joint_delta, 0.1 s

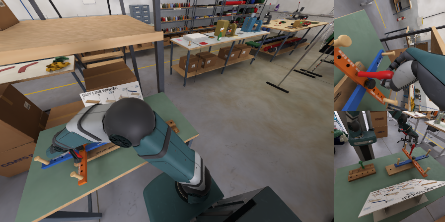R joints -52 26 102 6 -44, 453 490 197, 50 -4 -87, 7 100 0, 12, tips 15 28 124, 15 65 125, 7 45 62. Torso joints 651. Base. Head -25 47. Camera 12 139 753, 62 -30 -73, -43 -90 0

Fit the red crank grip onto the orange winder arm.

R500505502493500488t501512497i502488497m500500500 B500500500 E501500
